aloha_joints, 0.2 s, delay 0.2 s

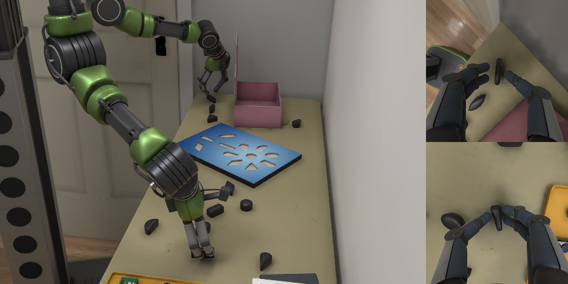R joints 58 -3 76 33 -94 31, 327 -462 825, 25 -11 -96, -15 -99 8, 19, tips 0 -18 145, 12 18 146, -12 18 146. L joints 13 5 72 -22 -44 -168, 491 382 846, -17 21 -96, 94 34 -9, 24, tips 0 21 145, 12 -21 147, -12 -21 147. Torso joints 814. Base. Camera 200 -1261 1487, 16 88 -46, 98 -18 0
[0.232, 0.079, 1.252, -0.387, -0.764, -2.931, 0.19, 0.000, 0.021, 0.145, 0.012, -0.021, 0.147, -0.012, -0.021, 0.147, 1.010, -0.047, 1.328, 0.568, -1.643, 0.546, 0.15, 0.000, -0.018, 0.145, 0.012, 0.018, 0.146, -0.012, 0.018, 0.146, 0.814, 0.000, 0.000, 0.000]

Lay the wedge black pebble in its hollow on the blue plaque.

[0.232, 0.079, 1.252, -0.387, -0.764, -2.931, 0.20, 0.000, 0.021, 0.145, 0.012, -0.021, 0.147, -0.012, -0.021, 0.147, 1.010, -0.043, 1.312, 0.567, -1.632, 0.538, 0.08, 0.000, -0.014, 0.145, 0.012, 0.013, 0.146, -0.012, 0.013, 0.146, 0.814, 0.000, 0.000, 0.000]
